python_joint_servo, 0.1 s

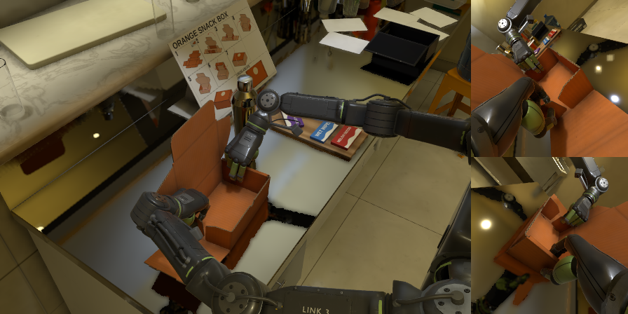R joints 68 19 -61 43 104 -71 -87, 615 -96 43, 17 14 -98, -8 99 13, 6, tips 15 31 125, 22 52 123, 6 53 123, -11 44 55, -22 41 51. L joints 68 20 -62 42 107 -72 -83, 607 100 46, 9 -17 -98, 2 98 -17, 0, tips 18 -34 108, 20 -48 107, 6 -46 60, -10 -43 56, -22 -42 51. Torso joints 389. Base. Camera 115 620 911, 43 -60 -67, -82 -58 -1
right.servo_j([1.185, 0.328, -1.071, 0.744, 1.807, -1.235, -1.517])
right.gripper.move(0.006)
right.move_thumb(0.015, 0.031, 0.125)
right.move_index(0.022, 0.052, 0.123)
right.move_middle(0.006, 0.053, 0.123)
right.move_ring(-0.011, 0.044, 0.055)
right.move_little(-0.022, 0.041, 0.051)
left.servo_j([1.187, 0.341, -1.077, 0.730, 1.864, -1.262, -1.451])
left.gripper.move(0.000)
left.move_thumb(0.018, -0.034, 0.108)
left.move_index(0.020, -0.048, 0.107)
left.move_middle(0.006, -0.046, 0.060)
left.move_ring(-0.010, -0.043, 0.056)
left.move_little(-0.022, -0.042, 0.051)
torso.move(0.389)
base.move(0.000, 0.000, 0.000)

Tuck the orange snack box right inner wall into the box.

right.servo_j([1.172, 0.285, -1.067, 0.639, 1.822, -1.251, -1.568])
right.gripper.move(0.000)
right.move_thumb(0.017, 0.050, 0.119)
right.move_middle(0.006, 0.052, 0.122)
right.move_ring(-0.011, 0.043, 0.056)
right.move_little(-0.021, 0.042, 0.052)
left.servo_j([1.189, 0.331, -1.073, 0.706, 1.871, -1.269, -1.468])
left.move_thumb(0.017, -0.055, 0.094)
left.move_index(0.024, -0.033, 0.093)
left.move_middle(0.006, -0.045, 0.062)
left.move_ring(-0.010, -0.044, 0.055)
left.move_little(-0.021, -0.041, 0.052)
